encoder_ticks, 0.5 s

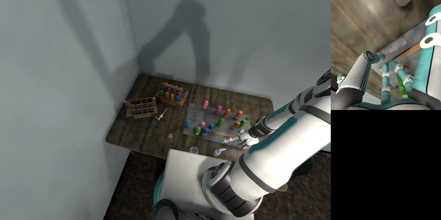R joints 35 35 131 1 14 -31, 364 -212 93, 0 0 -100, 100 -8 0, 15, tips 0 -16 147, 113 -37 129, 9 12 147, -9 12 147, -113 -36 129. Torso joints 742. Base. Camera 8 199 923, 51 10 -86, 20 -98 0
2447,2444,3538,2055,2211,1692,15,0,-16,147,113,-37,129,9,12,147,-9,12,147,-113,-36,129,742,0,0,2048

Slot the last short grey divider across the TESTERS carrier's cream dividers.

2445,2471,3530,2055,2192,1695,15,0,-15,147,113,-36,130,9,12,147,-10,12,147,-113,-36,129,742,0,0,2048
